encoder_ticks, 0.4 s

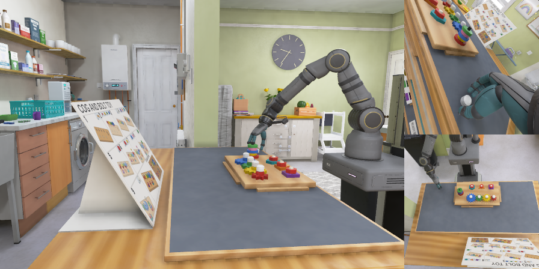R joints 9 21 -25 115 65 44 -105, 460 -139 31, 0 0 -100, 91 42 0, 33, tips 13 17 105, 18 63 105, 4 62 105. Torso joints 532. Base. Camera 826 1019 265, -10 -98 -14, -100 10 1
2154,2285,1758,3353,2786,2546,855,33,13,17,105,18,63,105,4,62,105,532,0,0,2048

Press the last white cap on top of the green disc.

2154,2290,1760,3349,2789,2544,855,17,13,26,105,18,55,105,4,54,105,532,0,0,2048
